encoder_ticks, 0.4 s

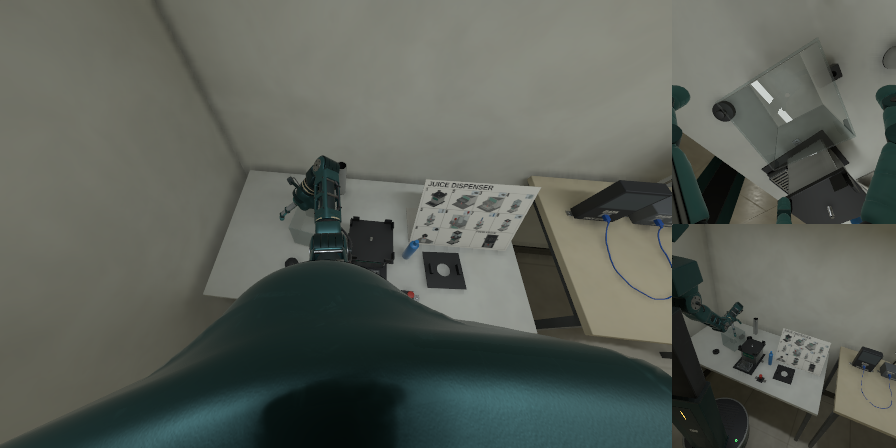R joints 6 33 65 40 -103 86, 547 21 186, 0 0 -100, 9 -100 0, 148, tips 0 -108 136, 93 54 138, -94 54 138. Torso joints 773. Base. Camera 94 -10 930, 47 -7 -88, -15 -99 0
2115,2418,2784,2504,877,3028,148,0,-108,136,93,54,138,-94,54,138,773,0,0,2048

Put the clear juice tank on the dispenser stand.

2115,2420,2746,2499,905,3004,148,0,-108,135,94,54,138,-94,55,138,773,0,0,2048
